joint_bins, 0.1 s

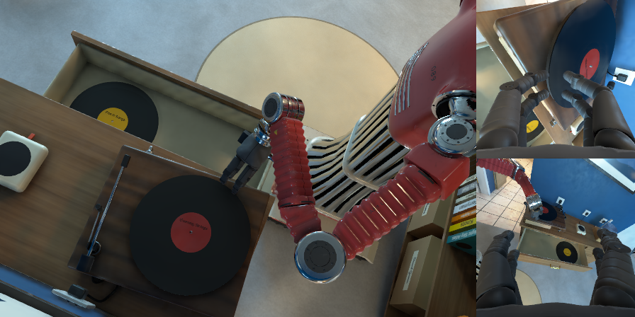R joints 67 40 -23 114 106 -79 51, 445 -70 1270, 15 89 -42, 90 5 43, 126, tips 18 -74 147, 18 74 147, -18 74 147, -18 -74 147. L joints 60 62 -69 127 44 -117 -53, 414 420 915, 17 58 -80, 23 76 60, 22, tips 18 19 147, 18 -19 146, -18 -19 146, -18 19 147. Torso joints 430. Camera 386 754 1927, 4 -36 -93, -92 -38 11

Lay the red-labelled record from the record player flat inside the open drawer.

128 128 128 128 128 128 128 255 128 128 128 128 128 128 128 128 128 128 128 128 126 130 128 124 129 135 125 45 128 128 128 128 128 128 128 128 128 128 128 128 128
